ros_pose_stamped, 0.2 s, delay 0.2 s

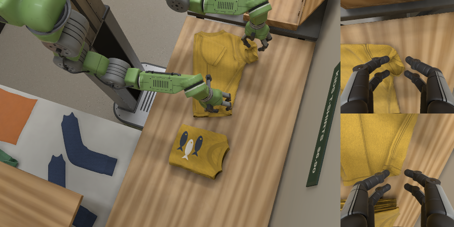R 540 -135 881, 35 13 -93, 87 32 37, 31, tips 19 -24 147, 18 23 147, -18 24 147, -18 -24 146. L 600 187 869, 7 1 -100, 99 -15 7, 34, tips 18 25 147, 18 -25 146, -18 -25 147, -18 25 146. Base. Camera 657 -511 2052, -25 23 -94, 93 33 -17
right_pose: {position: {x: 0.5403, y: -0.1350, z: 0.8814}, orientation: {x: 0.561, y: 0.806, z: 0.155, w: 0.109}}
right_gripper: {position: 0.0311}
right_thumb: {thumb_x: 0.0185, thumb_y: -0.0237, thumb_z: 0.1468}
right_index: {index_x: 0.0184, index_y: 0.0234, index_z: 0.1465}
right_middle: {middle_x: -0.0184, middle_y: 0.0237, middle_z: 0.1465}
right_ring: {ring_x: -0.0184, ring_y: -0.0237, ring_z: 0.1465}
left_pose: {position: {x: 0.6003, y: 0.1871, z: 0.8692}, orientation: {x: 0.759, y: 0.651, z: 0.030, w: 0.021}}
left_gripper: {position: 0.0340}
left_thumb: {thumb_x: 0.0182, thumb_y: 0.0251, thumb_z: 0.1469}
left_index: {index_x: 0.0184, index_y: -0.0249, index_z: 0.1461}
left_middle: {middle_x: -0.0184, middle_y: -0.0249, middle_z: 0.1467}
left_ring: {ring_x: -0.0184, ring_y: 0.0248, ring_z: 0.1463}
base: {forward: 0.0000, left: 0.0000, turn_left: 0.000}

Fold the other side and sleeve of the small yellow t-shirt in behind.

right_pose: {position: {x: 0.5402, y: -0.1352, z: 0.8813}, orientation: {x: 0.561, y: 0.806, z: 0.155, w: 0.110}}
right_gripper: {position: 0.0308}
right_thumb: {thumb_x: 0.0185, thumb_y: -0.0238, thumb_z: 0.1468}
right_index: {index_x: 0.0184, index_y: 0.0235, index_z: 0.1465}
right_middle: {middle_x: -0.0184, middle_y: 0.0238, middle_z: 0.1465}
right_ring: {ring_x: -0.0184, ring_y: -0.0238, ring_z: 0.1464}
left_pose: {position: {x: 0.5938, y: 0.1921, z: 0.8676}, orientation: {x: 0.826, y: 0.558, z: 0.077, w: -0.002}}
left_gripper: {position: 0.0317}
left_thumb: {thumb_x: 0.0182, thumb_y: 0.0235, thumb_z: 0.1468}
left_index: {index_x: 0.0184, index_y: -0.0239, index_z: 0.1471}
left_middle: {middle_x: -0.0184, middle_y: -0.0239, middle_z: 0.1467}
left_ring: {ring_x: -0.0184, ring_y: 0.0238, ring_z: 0.1473}
base: {forward: 0.0001, left: -0.0001, turn_left: 0.000}
